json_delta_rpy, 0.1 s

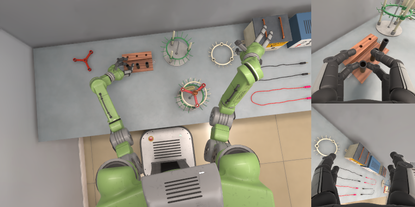R 562 -416 396, 66 -42 -62, 34 -57 75, 126, tips 18 -74 147, 18 74 147, -18 74 147, -18 -74 147. L 624 183 83, 55 -60 -58, -74 -68 0, 34, tips 18 25 147, 18 -25 147, -18 -15 145, -18 15 144. Base. Camera 236 39 1345, 11 1 -99, -11 -99 -2

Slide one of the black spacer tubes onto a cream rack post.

{"left": {"position": {"x": 0.0, "y": 0.0, "z": 12.4}}}
